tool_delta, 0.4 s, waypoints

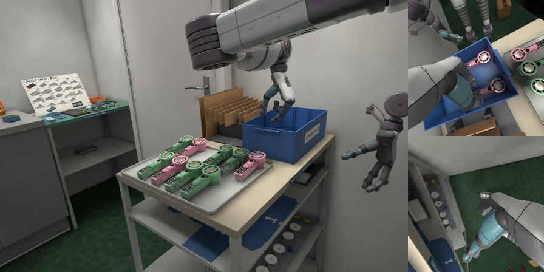R 505 448 810, -81 57 -11, 58 81 -9, 119, tips 21 -14 152, 30 130 154, 6 130 155. L 243 279 1007, -45 85 26, -69 -52 51, 18, tips 22 -31 153, 22 -85 155, 8 -54 93. Base. Camera 1237, -2 33 94, 100 7 0

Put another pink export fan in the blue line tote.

R500500500500500500500t500500500i500500500m500500500 L652488477520496499499t500500500i500500500m500500500 B500500500
